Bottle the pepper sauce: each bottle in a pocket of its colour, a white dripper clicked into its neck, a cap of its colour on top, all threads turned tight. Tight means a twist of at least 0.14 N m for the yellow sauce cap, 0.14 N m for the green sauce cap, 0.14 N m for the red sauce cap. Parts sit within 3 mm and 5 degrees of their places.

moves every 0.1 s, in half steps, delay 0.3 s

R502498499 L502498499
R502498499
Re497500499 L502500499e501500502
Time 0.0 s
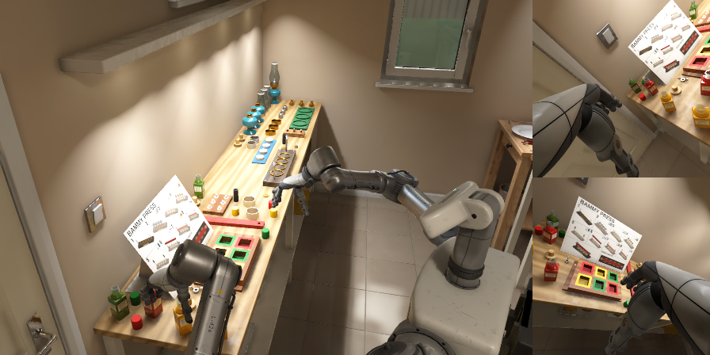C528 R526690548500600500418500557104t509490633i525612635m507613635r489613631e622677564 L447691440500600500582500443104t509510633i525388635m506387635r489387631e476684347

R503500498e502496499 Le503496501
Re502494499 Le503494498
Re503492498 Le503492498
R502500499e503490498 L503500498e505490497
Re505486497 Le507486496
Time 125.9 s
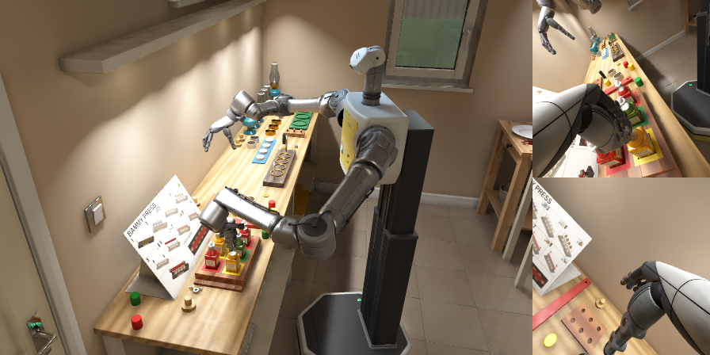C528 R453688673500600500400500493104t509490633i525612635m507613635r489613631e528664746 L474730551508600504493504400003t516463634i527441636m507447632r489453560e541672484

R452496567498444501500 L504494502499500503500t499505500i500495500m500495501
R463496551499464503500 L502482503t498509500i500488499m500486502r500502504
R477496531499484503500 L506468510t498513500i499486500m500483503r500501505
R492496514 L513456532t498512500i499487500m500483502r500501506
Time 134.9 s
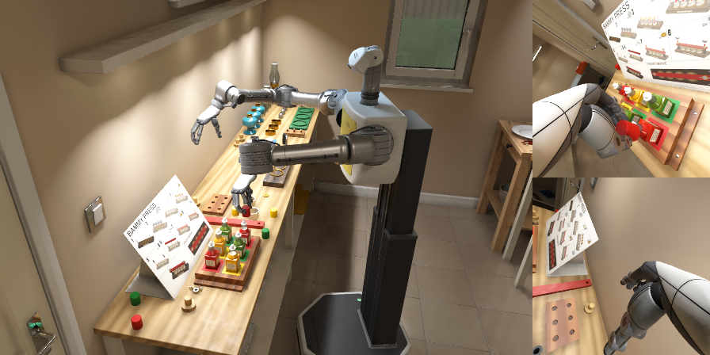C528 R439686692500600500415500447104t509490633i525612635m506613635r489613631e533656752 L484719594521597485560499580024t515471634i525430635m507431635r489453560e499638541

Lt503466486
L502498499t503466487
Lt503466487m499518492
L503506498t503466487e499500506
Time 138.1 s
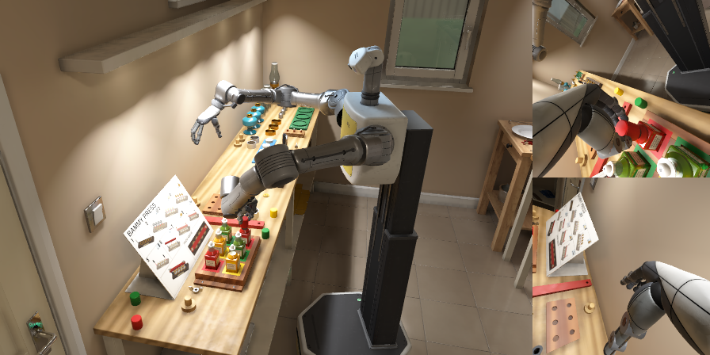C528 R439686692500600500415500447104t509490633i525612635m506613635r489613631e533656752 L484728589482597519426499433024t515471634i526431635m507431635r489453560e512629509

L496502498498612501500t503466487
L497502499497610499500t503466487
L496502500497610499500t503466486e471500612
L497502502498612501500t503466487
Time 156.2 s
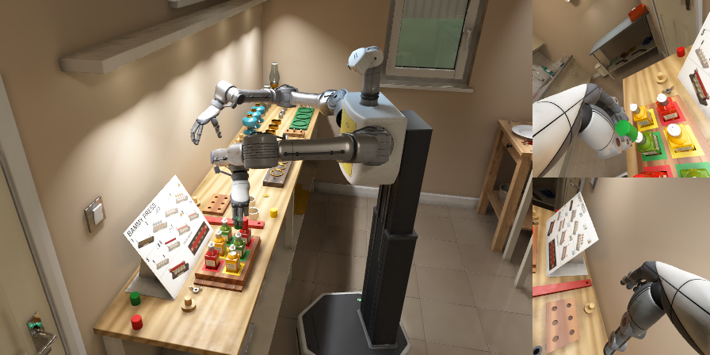C528 R439686692500600500415500447104t509490633i525612635m506613635r489613631e533656752 L479718570500600500490500600023t515471634i526431635m506431635r489454560e503627527

Lt502466487
Lt502466487
Lt502466487
L503502498t502466487
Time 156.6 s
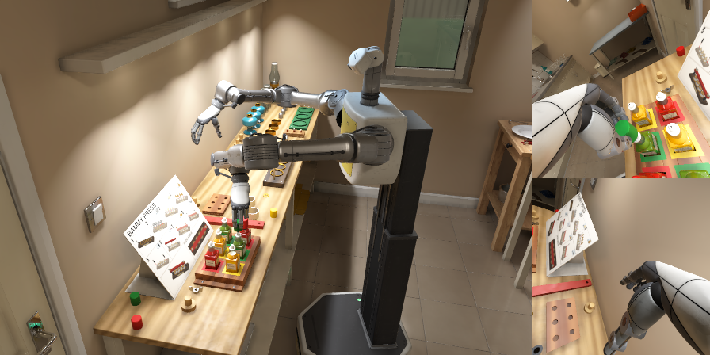C528 R439686692500600500415500447104t509490633i525612635m506613635r489613631e533656752 L479719570500600500490500600023t515471634i526431635m506431635r489454560e503628527

L502510496t502466487
L502522496t502466487
L502532496t502466487
L502532496t502466487
L502528496t502466487
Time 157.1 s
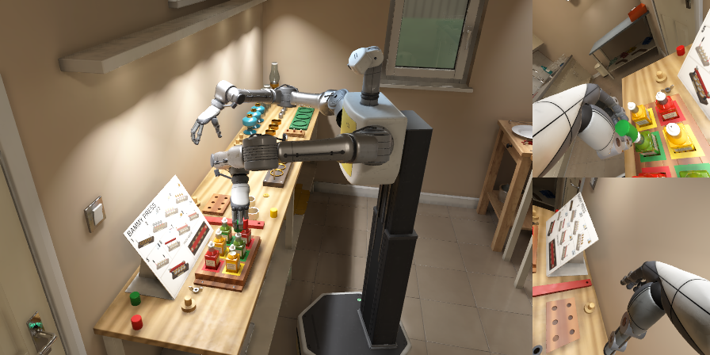C528 R439686692500600500415500447104t509490633i525612635m506613635r489613631e533656752 L479721570500600500490500600023t515471634i526431635m506431635r489454560e503629528

L503518498t502466487i497519493
L503510498500504500500t501466487
L502504499500528500500t501466487
L502502499501558502500t501466487
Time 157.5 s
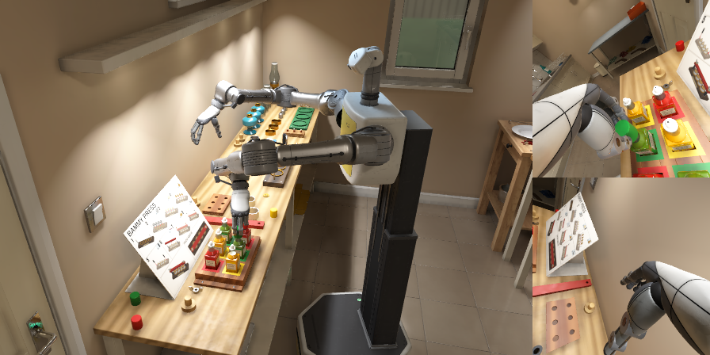C528 R439686692500600500415500447104t509490633i525612635m506613635r489613631e533656752 L479727570500600500490500600023t515471634i526431635m506431635r489454560e502633529

L501502497501586502500t501466487
L501502497500602500500t501466487
L502502499498610501500t501466487
L501502497500612500500t501466487e523454462
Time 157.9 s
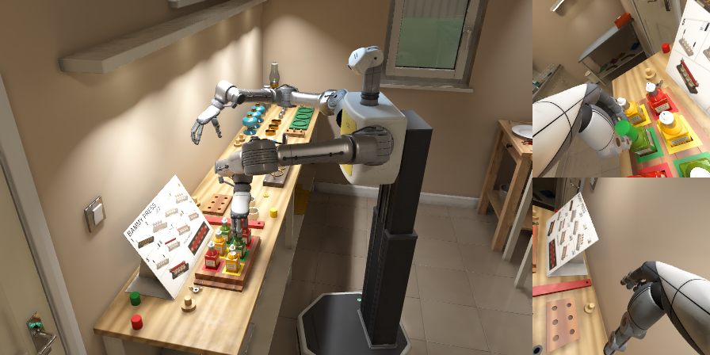C528 R439686692500600500415500447104t509490633i525612635m506613635r489613631e533656752 L479728570500600500518500598024t515471634i525431635m506431635r489454560e503629527

L502502499500612500500t501466487
L502502499500610500500t501466487m500517493
L503502498500610500500t501466487e540462440
L503502498500612500500t501466487
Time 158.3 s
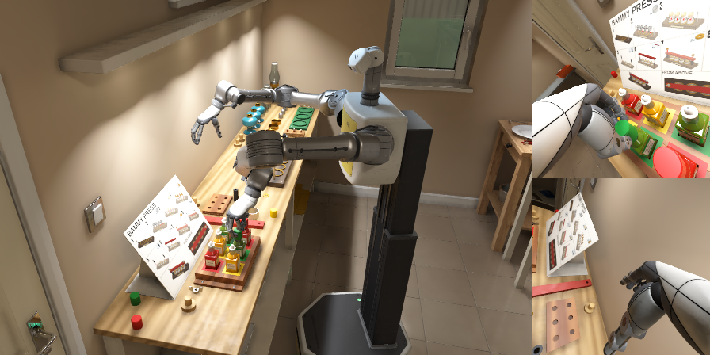C528 R439686692500600500415500447104t509490633i525612635m506613635r489613631e533656752 L478728570500600500583500556023t515471634i525432635m506432635r489454560e508619519

L503502498500612500500t501466487e540474447
L503502498502612499500t501466487e533484458
L503504498502612499500t501466487e508468505
L503502501503610501500t501466487
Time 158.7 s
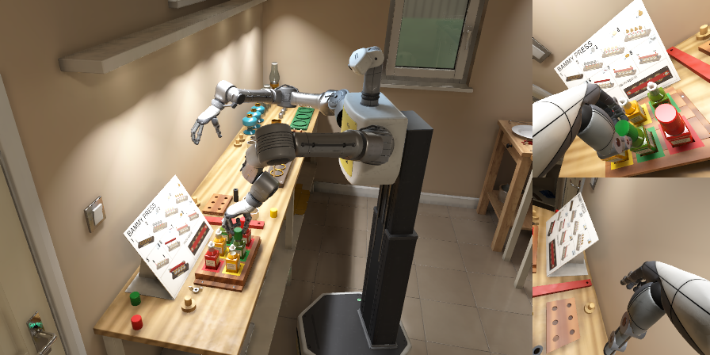C528 R439686692500600500415500447104t509490633i525612635m506613635r489613631e533656752 L478728570500600499598500479024t515471634i525431635m506431635r489454560e516611508

L500502500503610501500t500466487
L502502499502610499500t500466487
L503502498499612498500t500465487
L502502496499604498500t500466487
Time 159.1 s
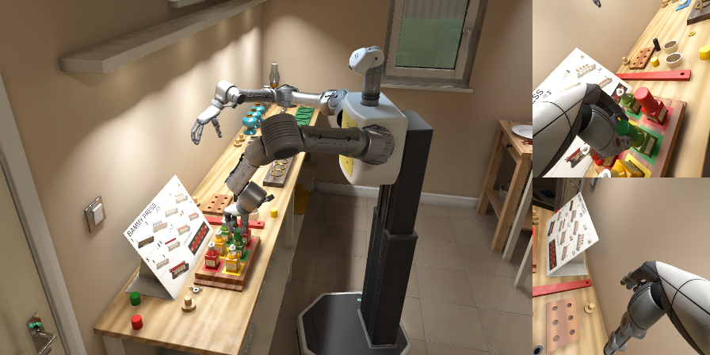C528 R439686691500600500415500447104t509490633i525612635m506613635r489613631e533656752 L479728570499600500552500415024t515471634i525432635m506431635r489454560e514602518

L504502495499566498500t500466487
L502502496499526498500t500466487
Lt500466487
Lt500466487
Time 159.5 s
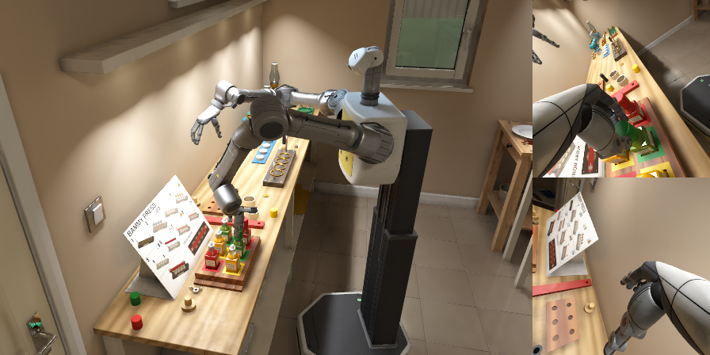C528 R439686692500600500415500447104t509490633i525612635m506613635r489613631e533656752 L479728570500600501480500402024t515471634i525432635m506431635r489454560e508602532

Lt500474491i498514495m500513494
L502500499t500491498i499505499m500505499
Lt500501500i500499500m500499500
hold
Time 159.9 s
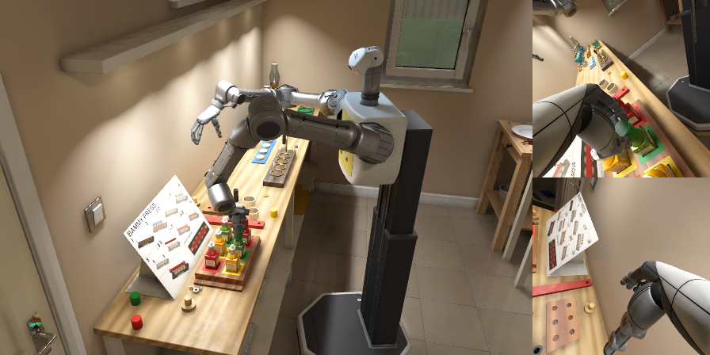C528 R439686692500600500415500447104t509490633i525612635m506613635r489613631e533656752 L479728570500600500475500403024t515471634i526431635m507431635r489454560e507603533

L502500499500496500500i500499500m500499500
L502498499500472500500t500500499i500499500
L502498499501442502500t500502500i500497500m500497500
L503498498501416502500t499505500i500493500m500493500r500501503
L503496498501398502500t499506501i500493500m500493500r500501506
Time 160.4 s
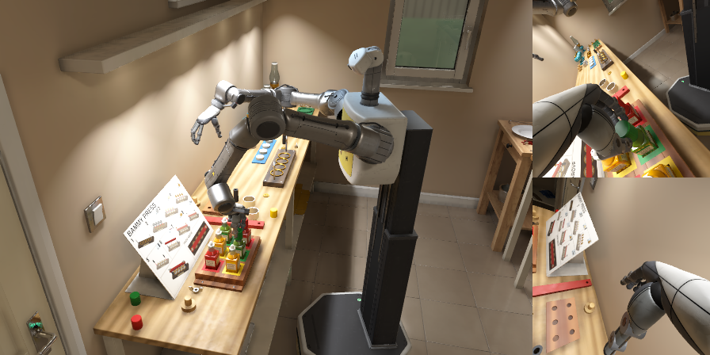C528 R439686692500600500415500447104t509490633i525612635m506613635r489613631e533656752 L479728570500600500479500402028t515474634i526429635m506429635r489454560e508602532

L502496499501390502500t500503500m500495500r500501506
L503498498500388500500t500499500r500501506e548570369
L505500497502390499500r500501505e547606372
L503498493501390502500r500501504
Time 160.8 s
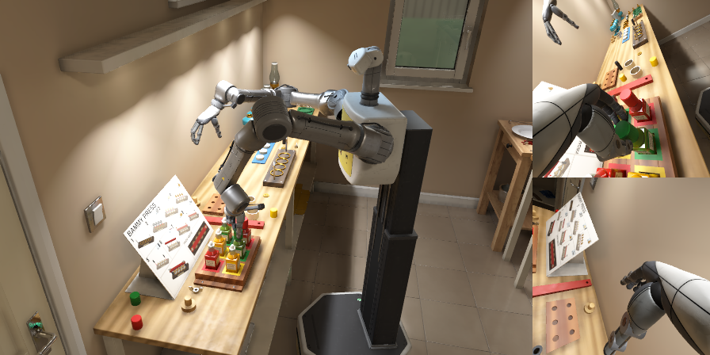C528 R439686692500600500415500447104t509490633i525612635m506613635r489613631e533656752 L478728571499600500541500409040t514479634i526422635m506423636r489455564e514602516

L499496494499388503500e498592473
L498496497499388503500
L499496503499388503500r500500501
L502498503499388503500e446552569
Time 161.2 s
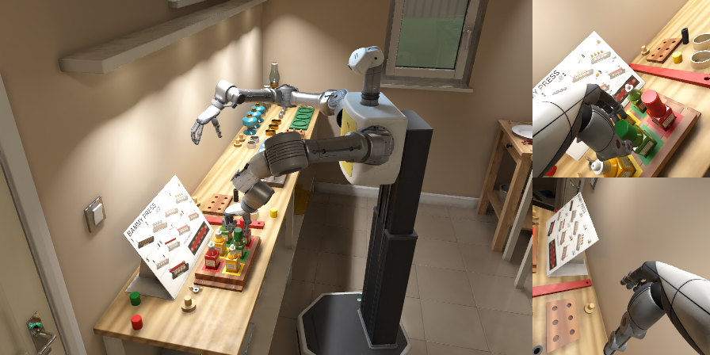C528 R439686691500600500415500447104t509490633i525612635m506613635r489613631e533656752 L479728570501600500594499467039t514477634i526421635m506422635r489456570e520622498

L503498501499388503500
L502498499498388501500
L502500499498390501500
L503500501498390501500e470544558
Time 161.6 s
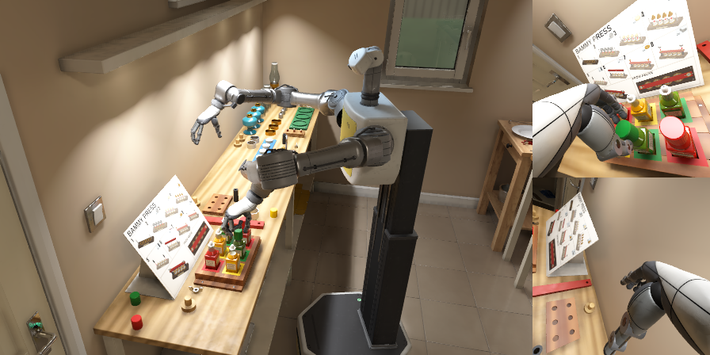C528 R439686692500600500415500447104t509490633i525612635m506613635r489613631e533656752 L479728570500600501589500546039t514477634i526421635m506422635r489456571e511633510

L504500500500388500500e472514562
Re495500496 L503498501500388500500e474490561
L500498500500388500500e482490547
L502500499500388500500e491504527
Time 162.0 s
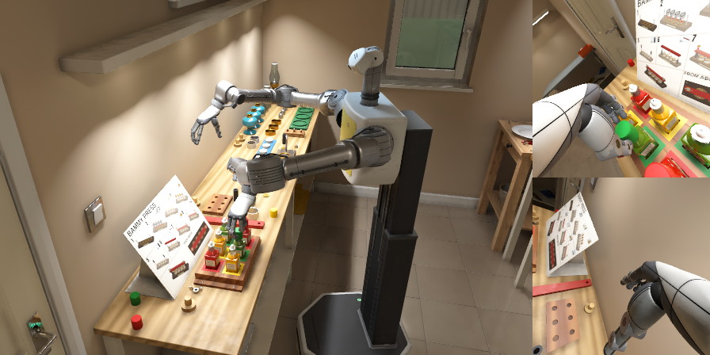C528 R439686692500600500415500447104t509490633i525612635m506613635r489613631e533656752 L479728569500600500538500593039t514477634i526421635m506422635r489456571e506640519

L501498497500388500500
L501498497502390499500
L502500496503390501500
L502500499501388502500
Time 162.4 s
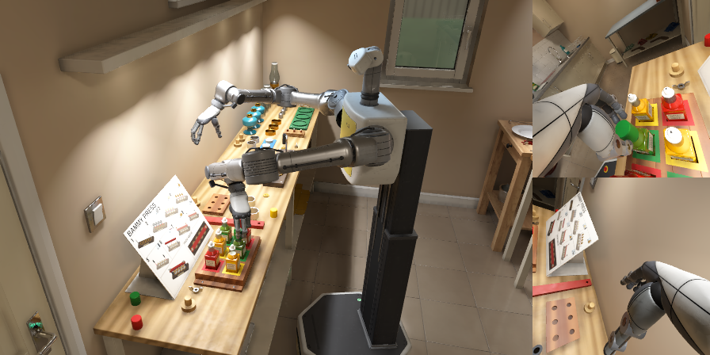C528 R439686692500600500415500447104t509490633i525612635m506613635r489613631e533655752 L479728570499600500449500586039t514477634i526421635m506422635r489456571e503641527

L502500499500388500500e522532456
L503500501503388501500
L502500499503388501500
L501498497503388501500e552530421
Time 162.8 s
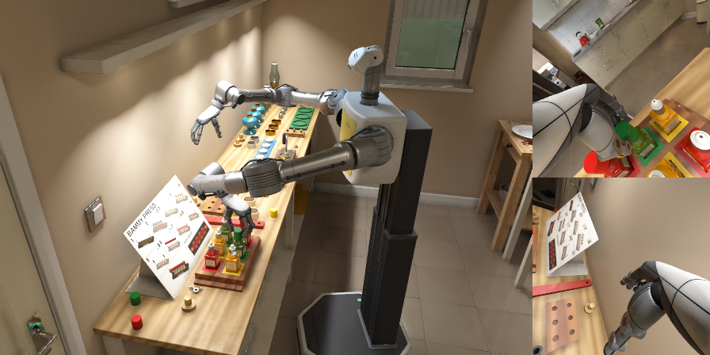C528 R439686692500600500415500447104t509490633i525612635m506613635r489613631e533655752 L479728570500600499403500523039t514477634i526421635m506422635r489456571e506648519

L501498497501388502500
L502498499501388502500
L502498499504388502500
L500500500504388502500
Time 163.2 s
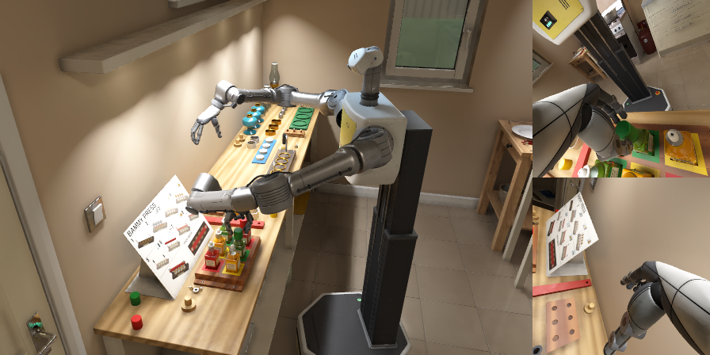C528 R439686692500600500415500447104t509490633i525612635m506613635r489613631e533656752 L479728570500600499417500445039t514477634i526421635m506422635r489456571e516653503

L499498498502388503500
L500498500502394503500
L501496502504434502500
L501496502504474502500
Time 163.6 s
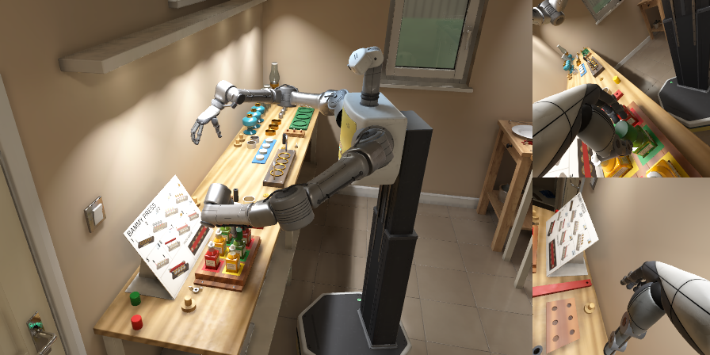C528 R439686692500600500415500447104t509490633i525612635m506613635r489613631e533656752 L479728570501600499472499404039t514477634i526421635m506422635r489456571e526652490

hold
hold
hold
hold
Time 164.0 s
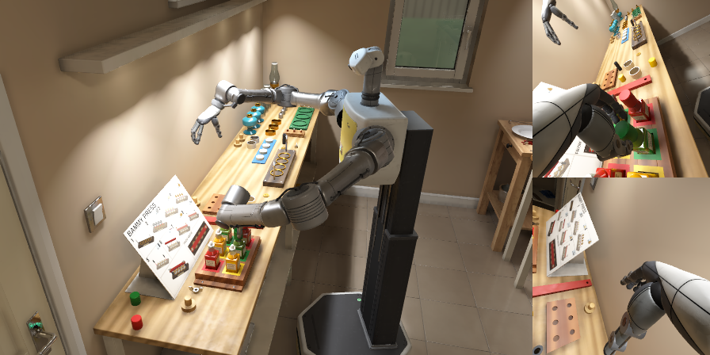C528 R439686692500600500415500447104t509490633i525612635m506613635r489613631e533656752 L479728570500600500522500403039t514477634i526421635m506422635r489456571e533646484

hold
hold
hold
Lt500499500i500502500m500502500
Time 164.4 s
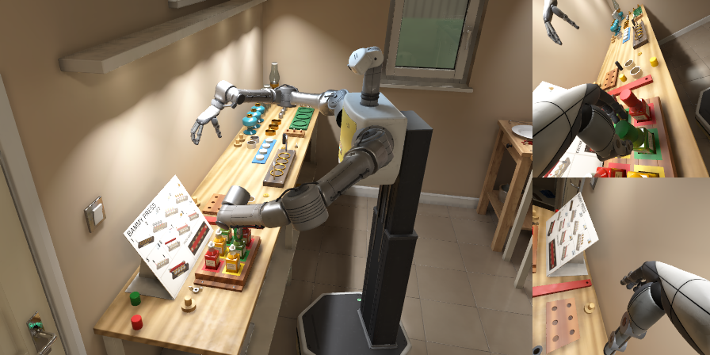C528 R439686691500600500415500447104t509490633i525612635m506613635r489613631e533656752 L479728570500600500522500402039t514477634i526421635m506422635r489456571e533647484

Lt501496500i500505500m500505500
Lm500505500
Lt501496500i500505500m500505500
Lt500497500i500505500m500505500
Lt500502500i500505500m500505500
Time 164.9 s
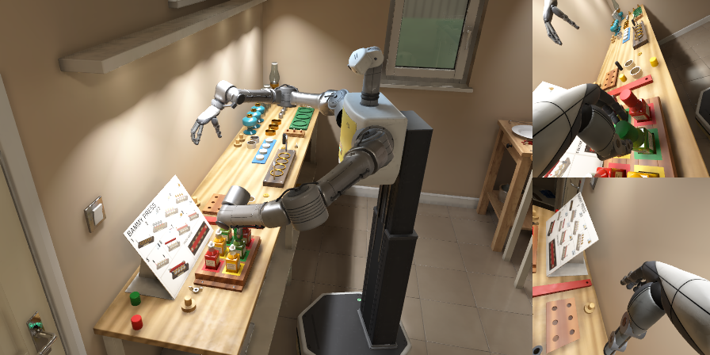C528 R439686692500600500415500447104t509490633i525612635m506613635r489613631e533656752 L479728570500600500522500402034t514475634i526425635m506425635r489456571e533647484

Li500505500m500501500
Lt500499500i500501500m500501499
Lt501484497i499506498m500507497r500500498
Lt503471492i498512496m500513495r500500497
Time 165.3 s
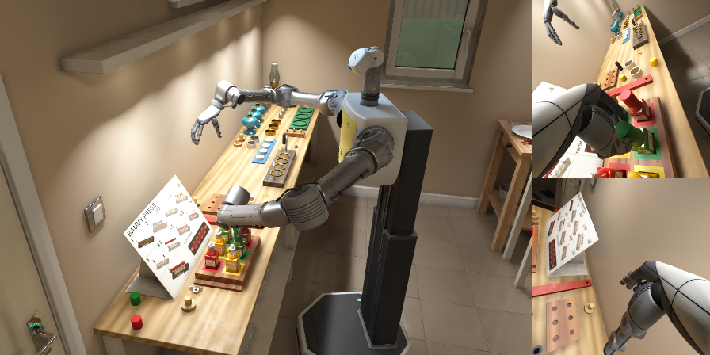C528 R439686692500600500415500447104t509490633i525612635m506613635r489613631e533656752 L479728570500600500522500402029t514475634i526430636m506429636r489456571e533647484

L504498500500504500500t502474492m500513495r500500497
L504498500500528500500t502475493i498513496m500514495r500500497
L503498501500558500500t502475493r500500497
L502500499498584501500t502474491i498514495m499514494r500500497
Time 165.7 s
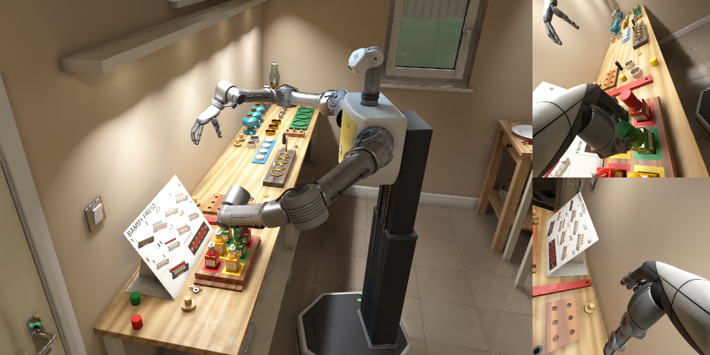C528 R439686692500600500415500447104t509490633i525612635m506613635r489613631e533656752 L479728570500600500522500402025t515472634i526431635m507430635r489456569e533647484

L502500499497600499500t503470489i497516494m499516493r500499497
L502500499499610498500t503467487i497517494m499517492r500499497
L503500501499612498500t503465486i497518493m499518492r500499497
L503498498498610501500t503465487r500499497
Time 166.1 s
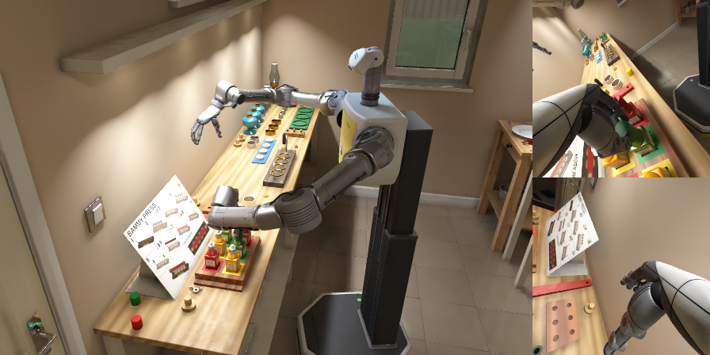C528 R439686692500600500415500447104t509490633i525612635m506613635r489613631e533656752 L479728570499600500476500403024t515471634i526432635m507431635r489456565e529652488

L503498498498604501500t503466487
L503498498497580499500t503465486r500499498
L502498499496554500500t503465486i496517494
L503498498496540500500t503465486
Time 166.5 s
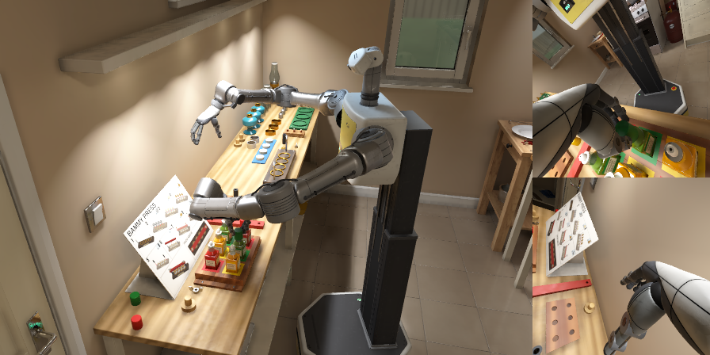C528 R439686692500600500415500447104t509490633i525612635m506613635r489613631e533656752 L479728570499600501413500450023t515471634i527432635m506431635r489454562e516654503

L503498498497538499500t503465486
L502498499498536501500t503465486
L502500499498542501500t502469488i497517494m500516493
L503500498498566501500t502472490i498515495m500514494
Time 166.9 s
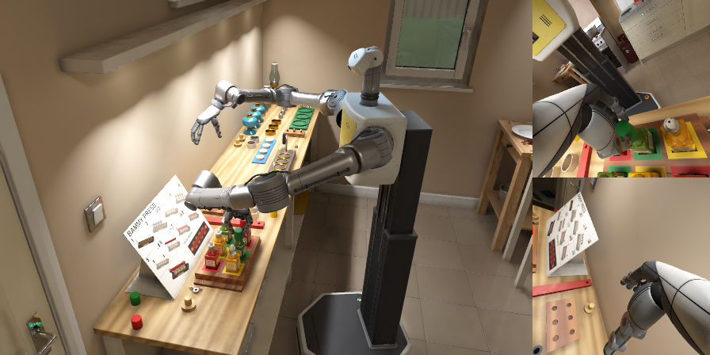C528 R439686692500600500415500447104t509490633i525612635m506613635r489613631e533656752 L479728570500600500401500488023t515471634i526432635m506431635r489454560e510652513

L503498498500592500500t501474491i498514495
L502498499500608500500t502470490i497515495m500515494e475462551
L502500499498610501500t502467488i497517494m500516493
L501500497498610501500t503465486m500517492
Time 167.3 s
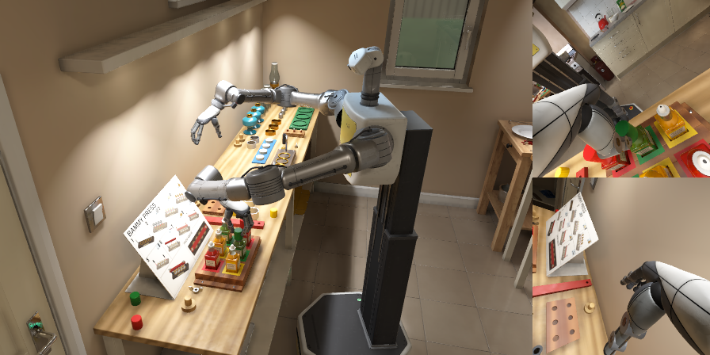C528 R439686692500600500415500447104t509490633i525612635m506613635r489613631e533656752 L479728570500600501407499538024t515471634i526432635m506431635r489454560e505648522

L501500497498610501500t502465486i497518493
L502500499498612501500t502465486
L502498499498610501500t502465486
L502498499500610500500t502465487
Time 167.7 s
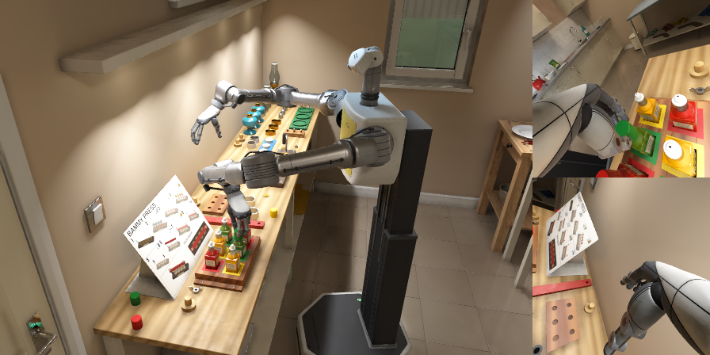C528 R439686692500600500415500447104t509490633i525612635m506613635r489613631e533656752 L479728570500600500463500593023t515471634i526432635m506431635r489454560e503639527

L502498499500610500500t502465486
L502498499500608500500t502465486
L502500499500608500500t502465486e521452461
L502498499500608500500t502465487
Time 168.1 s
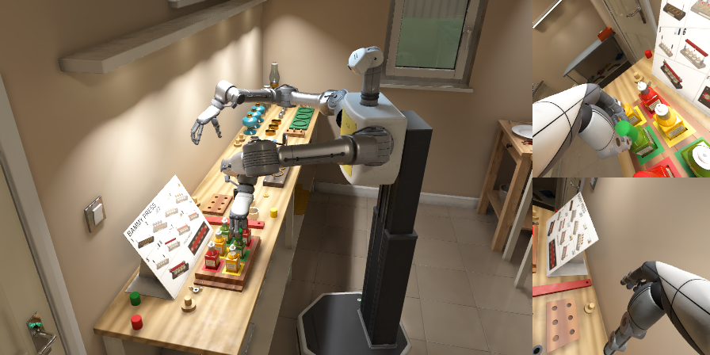C528 R439686692500600500415500447104t509490633i525612635m506613635r489613631e533656752 L479728570500600500533500594024t515471634i526432635m506431635r489454560e503632526

L502498499501610502500t502465487
L503500498501610502500t502465487
L503500498502608499500t502465487i497517494e543458445
L503500498502608499500t502465487e539462457
